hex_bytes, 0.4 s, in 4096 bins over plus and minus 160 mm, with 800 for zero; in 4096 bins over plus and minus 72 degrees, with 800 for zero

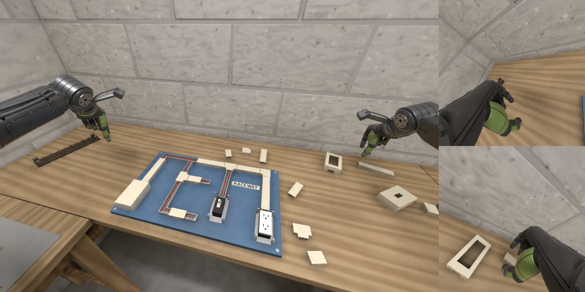R 541 384 495, 2 100 6, 46 -6 89, 24, tips 15 20 124, 15 74 126, 6 43 74, -10 40 66, -22 39 60. L -418 341 527, 0 100 0, 52 0 -86, 22, tips 15 -21 124, 15 -73 125, 6 -43 74, -10 -40 66, -21 -39 59. Base. Camera 493, 0 60 80, 100 0 0

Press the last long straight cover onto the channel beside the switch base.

7E9809800800800800C048008008008008008008008008008008008008008008008088137EE800800800C62800800800800800800800800800800800800800800800A8D64476F
